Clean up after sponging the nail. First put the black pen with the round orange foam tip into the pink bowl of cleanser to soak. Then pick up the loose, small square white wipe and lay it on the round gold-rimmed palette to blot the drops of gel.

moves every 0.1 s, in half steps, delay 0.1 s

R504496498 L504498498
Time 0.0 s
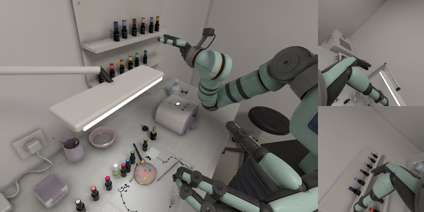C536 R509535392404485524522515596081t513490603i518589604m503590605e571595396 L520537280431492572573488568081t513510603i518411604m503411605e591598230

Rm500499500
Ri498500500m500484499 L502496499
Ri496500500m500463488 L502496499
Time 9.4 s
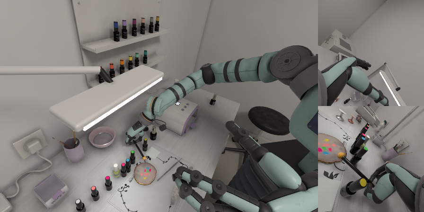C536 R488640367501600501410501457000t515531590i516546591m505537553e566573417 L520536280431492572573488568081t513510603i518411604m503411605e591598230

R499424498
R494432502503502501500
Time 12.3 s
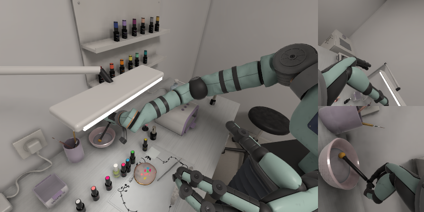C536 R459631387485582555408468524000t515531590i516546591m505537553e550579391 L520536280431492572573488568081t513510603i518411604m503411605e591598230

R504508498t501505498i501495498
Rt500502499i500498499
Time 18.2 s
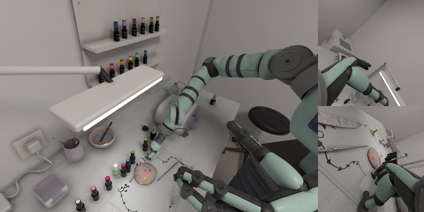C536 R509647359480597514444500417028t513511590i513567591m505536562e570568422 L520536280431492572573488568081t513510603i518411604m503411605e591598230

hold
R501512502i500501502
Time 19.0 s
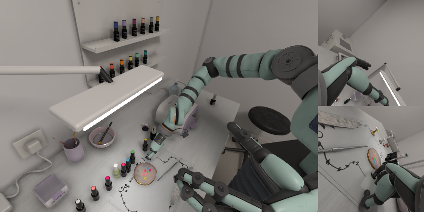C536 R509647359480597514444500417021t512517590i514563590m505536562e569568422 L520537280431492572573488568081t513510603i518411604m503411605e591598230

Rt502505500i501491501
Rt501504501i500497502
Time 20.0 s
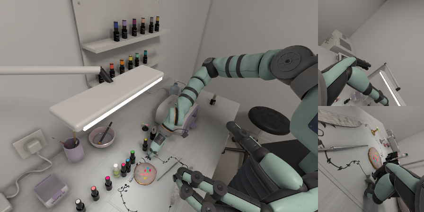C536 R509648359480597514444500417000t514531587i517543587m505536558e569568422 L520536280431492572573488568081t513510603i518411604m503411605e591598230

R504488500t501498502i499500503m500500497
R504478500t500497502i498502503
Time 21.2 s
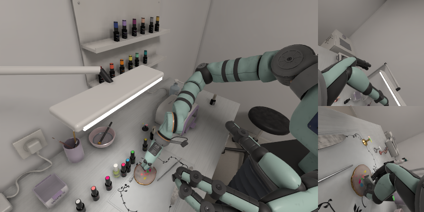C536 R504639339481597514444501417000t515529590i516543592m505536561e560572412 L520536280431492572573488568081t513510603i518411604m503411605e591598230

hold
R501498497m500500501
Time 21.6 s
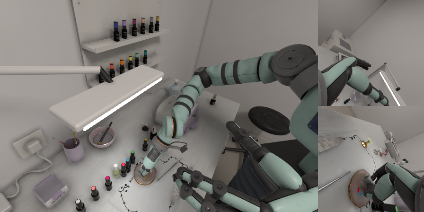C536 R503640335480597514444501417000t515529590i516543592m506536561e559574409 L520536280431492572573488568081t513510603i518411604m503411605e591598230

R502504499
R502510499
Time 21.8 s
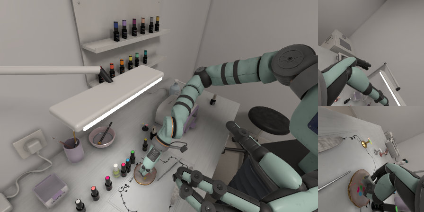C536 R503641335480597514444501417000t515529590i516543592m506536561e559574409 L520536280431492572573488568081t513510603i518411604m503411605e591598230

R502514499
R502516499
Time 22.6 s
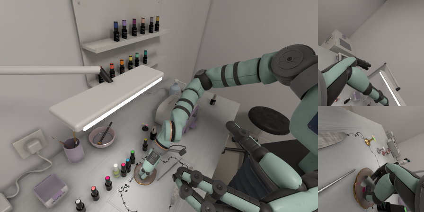C536 R503645335480597514444501417010t514522592i515553593m506536562e560577407 L520536280431492572573488568081t513510603i518411604m503411605e591598230

Rt499491500i499511499
Rt500496499
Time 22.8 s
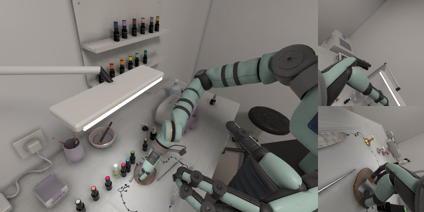C536 R503645335480597514444501417025t513514591i513565592m506536562e560577408 L520536280431492572573488568081t513510603i518411604m503411605e591598230

Rt500498499
hold
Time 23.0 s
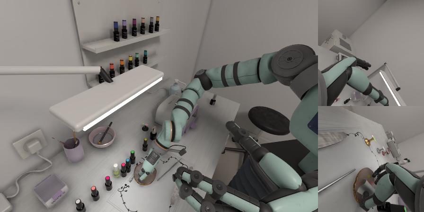C536 R503645335480597514444501417029t513511591i513568592m506536562e560577408 L520536280431492572573488568081t513510603i518411604m503411605e591598230

hold
hold
R502488499i500499500
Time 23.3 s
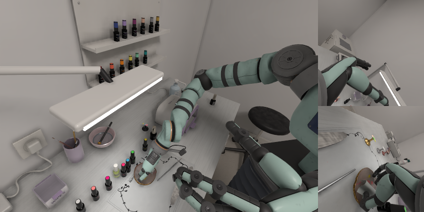C536 R503645335480597514444501417029t513511591i513568592m506536562e560577408 L520536280431492572573488568081t513510603i518411604m503411605e591598230

R502480499
R506472504
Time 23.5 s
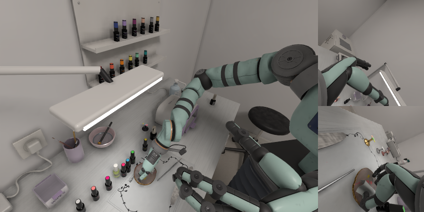C536 R503644335480597514444501417029t513511590i513568592m506536562e560577408 L520536280431492572573488568081t513510603i518411604m503411605e591598230

R514468512e500476520
R522476526
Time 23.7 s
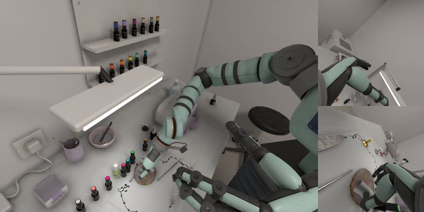C536 R503642335480597514444501417029t513511590i513567592m506536562e560575409 L520536280431492572573488568081t513510603i518411604m503411605e591598230

R528490536
R527496532
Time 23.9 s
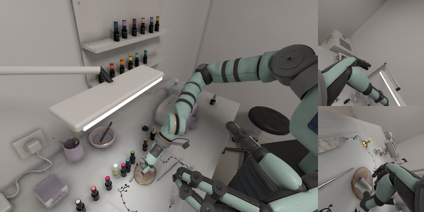C536 R505639338480597514444501417029t513511590i513567592m506536562e560572412 L520536280431492572573488568081t513510603i518411604m503411605e591598230

R520498522
R511498511
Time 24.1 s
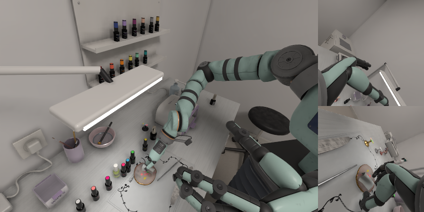C536 R508639343480597514444500417029t513511590i513567592m506536562e563571416 L520536281431492572573488568081t513510603i518411604m503411605e591598230

hold
hold
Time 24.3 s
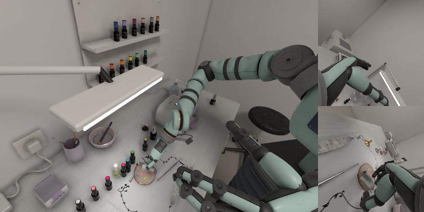C536 R509639344480597514444501417029t513511590i513567592m506536562e564570417 L520536281431492572573488568081t513510603i518411604m503411605e591598230

R502496499
hold
hold
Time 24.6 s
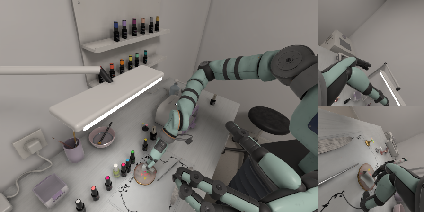C536 R509639344480597514444501417029t513511590i513567592m506536562e564570417 L520536280431492572573488568081t513510603i518411604m503411605e591598230

R501506497
R498514496
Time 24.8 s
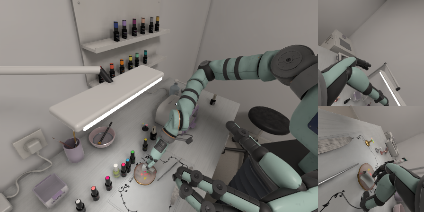C536 R509639344480597514444501417029t513511590i513567592m506536562e564570417 L520536280431492572573488568081t513510603i518411604m503411605e591598230

R498518496
R501518497
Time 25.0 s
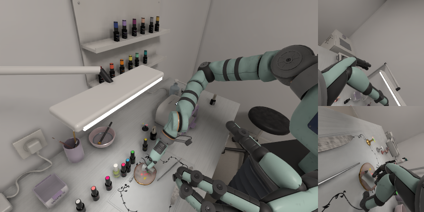C536 R509642343480597514444501417029t513511590i513567592m506536562e564571416 L520536280431492572573488568081t513510603i518411604m503411605e591598230

R504514498
R503512501
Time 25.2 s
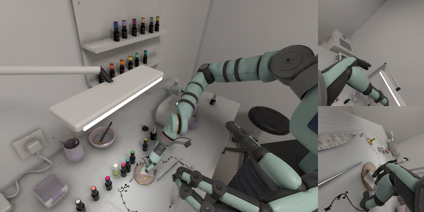C536 R509644343481597514444501417029t513511590i513567592m506536562e564573415 L520536280431492572573488568081t513510603i518411604m503411605e591598230

R502508499
R502504499
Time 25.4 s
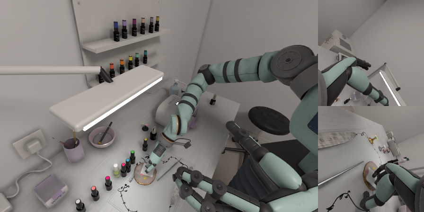C536 R509645343480597514444501417029t513511590i513567592m506536562e565574415 L520536280431492572573488568081t513510603i518411604m503411605e591598230

Ri500501500
hold
hold
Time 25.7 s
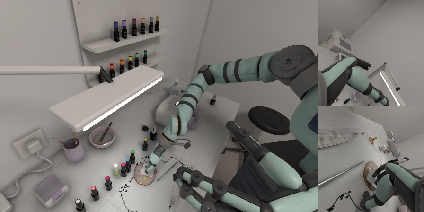C536 R509646343480597514444500417029t513511590i513567591m506536562e565574415 L520536280431492572573488568081t513510603i518411604m503411605e591598230

R500500496
R499498492
R497498488
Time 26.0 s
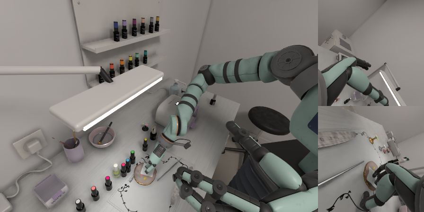C536 R509646343480597514444500417029t513511590i513567591m506536562e565574415 L520536280431492572573488568081t513510603i518411604m503411605e591598230

R495498487
R495498489i500502501
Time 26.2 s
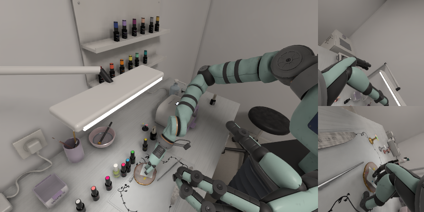C536 R508646342480597514444500417029t513511590i513567591m506536562e564575414 L520536280431492572573488568081t513510603i518411604m503411605e591598230

R496498491
hold
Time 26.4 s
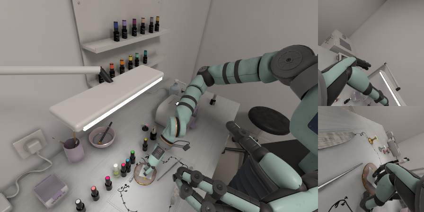C536 R507646341480597514444501417029t513511590i513567591m506536562e563575413 L520536280431492572573488568081t513510603i518411604m503411605e591598230

hold
Ri499502501
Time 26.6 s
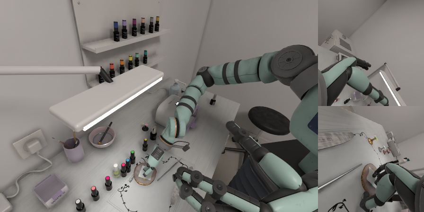C536 R507646340480597514444500417029t513511590i513568591m506536562e563575412 L520536280431492572573488568081t513510603i518411604m503411605e591598230

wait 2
R502494499
R502486499
R502468499
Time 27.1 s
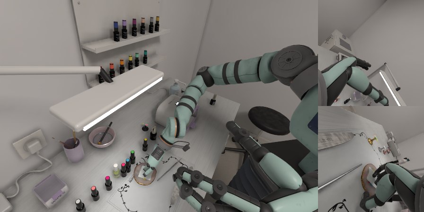C536 R507645340480597514444501417029t513511590i513568592m506536562e563575412 L520536280431492572573488568081t513510603i518411604m503411605e591598230

R504452498t500501500
R510438502t500503500i500498500m500500498
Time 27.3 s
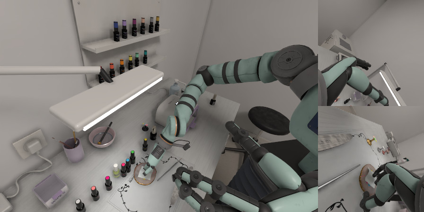C536 R507643340480597514444501417030t513511590i513569592m506536562e563574413 L520537280431492572573488568081t513510603i518411604m503411605e591598230

R518428506t500497502i500503502m500501500
R538432512t500491508i500506507
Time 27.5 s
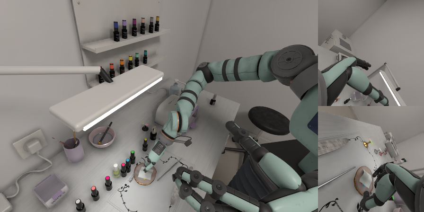C536 R508636341480597514444501417029t512512591i513569592m506536562e562570415 L520536280431492572573488568081t513510603i518411604m503411605e591598230

R558440519t500494505i500503502m500500501
R568446523t500494505i500505505
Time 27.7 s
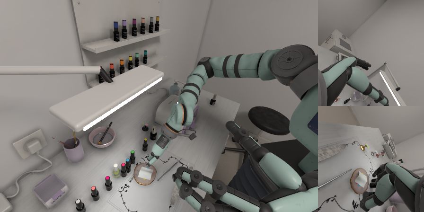C536 R511629342480597514444501417034t513509594i512572595m506537562e563566419 L520536280432492572573488567081t513510603i518411604m503411605e591598230

R569452525
R556462520t500494506i500509508
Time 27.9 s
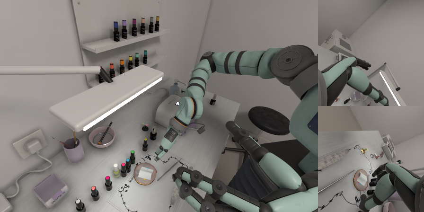C536 R518623345480597514444500417038t513505597i513574597m506537562e567561424 L520536280432492572573488567081t513510603i518411604m503411605e591598230

R540474513t500488506i500508506
R522486506t503488504i501507503
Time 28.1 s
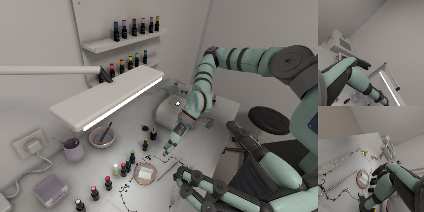C536 R525619347480597514444500417044t513502600i512579602m506536562e570557427 L520536281432492572573488567081t513510603i518411604m503411605e591598230

R510492502t501492501i501506500
Rt500497499
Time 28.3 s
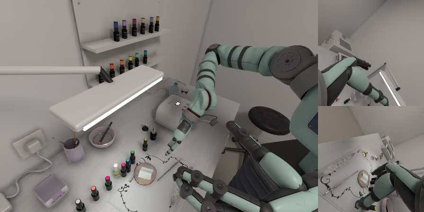C536 R527617348480597514444500417056t513493604i512585605m506536562e571555429 L520536280431492572573488568081t513510603i518411604m503411605e591598230

hold
Rt499500500
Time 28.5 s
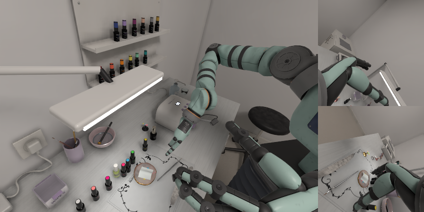C536 R527617348480597514444501417061t514490603i513588604m506536562e572554429 L520537280431492572573488568081t513510603i518411604m503411605e591598230

hold
hold
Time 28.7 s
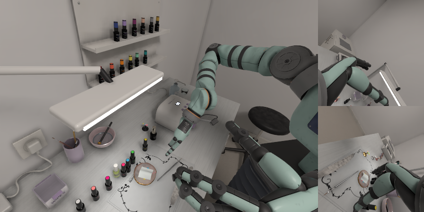C536 R528617348480597514444501417061t513490603i513589604m506536562e572554429 L520536280431492572573488568081t513510603i518411604m503411605e591598230

hold
hold
